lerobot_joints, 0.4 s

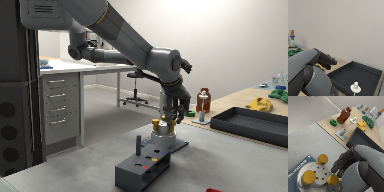R joints 28 76 -65 116 63 -26 -4, 469 -215 96, -1 0 -100, 59 80 -1, 27, tips 17 26 123, 25 68 124, 6 69 125, -13 40 65. L joints -12 34 -24 117 -1 -21 75, 542 152 215, 43 -64 -64, -90 -29 -32, 96, tips 17 13 122, 29 -106 123, 6 -107 125, -18 -107 121. Torso joints 772. Base. Camera 341 -971 337, 4 98 -21, 100 -3 4
{"right_j1.pos": 28.0, "right_j2.pos": 75.5, "right_j3.pos": -65.5, "right_j4.pos": 116.3, "right_j5.pos": 63.4, "right_j6.pos": -25.9, "right_j7.pos": -3.6, "right_grip.pos": 28, "right_thumb_x.pos": 16.8, "right_thumb_y.pos": 25.6, "right_thumb_z.pos": 123.5, "right_index_x.pos": 25.4, "right_index_y.pos": 68.0, "right_index_z.pos": 124.3, "right_middle_x.pos": 5.6, "right_middle_y.pos": 69.1, "right_middle_z.pos": 125.1, "right_ring_x.pos": -13.1, "right_ring_y.pos": 40.3, "right_ring_z.pos": 65.1, "left_j1.pos": -11.5, "left_j2.pos": 33.7, "left_j3.pos": -24.4, "left_j4.pos": 117.1, "left_j5.pos": -1.3, "left_j6.pos": -21.3, "left_j7.pos": 75.2, "left_grip.pos": 100, "left_thumb_x.pos": 16.8, "left_thumb_y.pos": 12.6, "left_thumb_z.pos": 122.0, "left_index_x.pos": 29.1, "left_index_y.pos": -106.0, "left_index_z.pos": 123.5, "left_middle_x.pos": 5.6, "left_middle_y.pos": -106.9, "left_middle_z.pos": 124.6, "left_ring_x.pos": -18.0, "left_ring_y.pos": -107.0, "left_ring_z.pos": 121.0, "t1.pos": 772.3, "forward.pos": 0.0, "left.pos": 0.0, "turn_left.pos": 0.0}

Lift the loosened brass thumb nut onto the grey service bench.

{"right_j1.pos": 2.8, "right_j2.pos": 59.5, "right_j3.pos": -44.9, "right_j4.pos": 119.3, "right_j5.pos": 13.5, "right_j6.pos": -47.4, "right_j7.pos": 49.0, "right_grip.pos": 28, "right_thumb_x.pos": 16.9, "right_thumb_y.pos": 25.3, "right_thumb_z.pos": 123.5, "right_index_x.pos": 25.3, "right_index_y.pos": 67.4, "right_index_z.pos": 124.3, "right_middle_x.pos": 5.6, "right_middle_y.pos": 69.1, "right_middle_z.pos": 125.0, "right_ring_x.pos": -13.1, "right_ring_y.pos": 40.3, "right_ring_z.pos": 66.3, "left_j1.pos": -11.5, "left_j2.pos": 33.8, "left_j3.pos": -24.4, "left_j4.pos": 117.3, "left_j5.pos": -1.2, "left_j6.pos": -21.4, "left_j7.pos": 75.2, "left_grip.pos": 100, "left_thumb_x.pos": 16.8, "left_thumb_y.pos": 12.6, "left_thumb_z.pos": 122.0, "left_index_x.pos": 29.1, "left_index_y.pos": -105.9, "left_index_z.pos": 123.5, "left_middle_x.pos": 5.6, "left_middle_y.pos": -106.9, "left_middle_z.pos": 124.6, "left_ring_x.pos": -18.0, "left_ring_y.pos": -107.0, "left_ring_z.pos": 121.0, "t1.pos": 771.4, "forward.pos": 0.0, "left.pos": 0.0, "turn_left.pos": 0.0}
